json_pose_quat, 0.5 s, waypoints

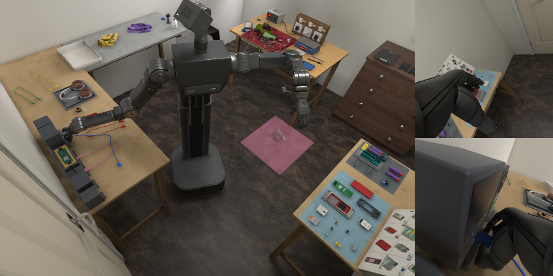R 36 -813 28, 22 -37 -90, -83 -55 2, 12, tips 10 23 89, 14 58 91, 6 37 53, -8 37 47, -18 35 43. L 392 410 344, 0 0 -100, -100 0 0, 81, tips 13 10 103, 18 -89 104, 3 -90 105, -11 -90 102, -24 -88 86. Base. Camera 1082 -219 1213, -60 16 -79, 21 98 4
{"right": {"position": [0.036, -0.813, 0.028], "rotation": [0.115, 0.860, -0.459, 0.192], "gripper": 0.012, "thumb": [0.010, 0.023, 0.089], "index": [0.014, 0.058, 0.091], "middle": [0.006, 0.037, 0.053], "ring": [-0.008, 0.037, 0.047], "little": [-0.018, 0.035, 0.043]}, "left": {"position": [0.392, 0.410, 0.344], "rotation": [0.001, 0.706, -0.708, -0.001], "gripper": 0.081, "thumb": [0.013, 0.010, 0.103], "index": [0.018, -0.089, 0.104], "middle": [0.003, -0.090, 0.105], "ring": [-0.011, -0.090, 0.102], "little": [-0.024, -0.088, 0.086]}, "base": [0.000, 0.000, 0.000]}

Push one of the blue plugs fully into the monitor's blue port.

{"right": {"position": [0.025, -0.796, 0.028], "rotation": [0.119, 0.842, -0.486, 0.201], "gripper": 0.014, "thumb": [0.013, 0.021, 0.090], "index": [0.014, 0.059, 0.091], "middle": [0.006, 0.036, 0.061], "ring": [-0.008, 0.033, 0.053], "little": [-0.018, 0.034, 0.047]}, "left": {"position": [0.393, 0.410, 0.344]}}
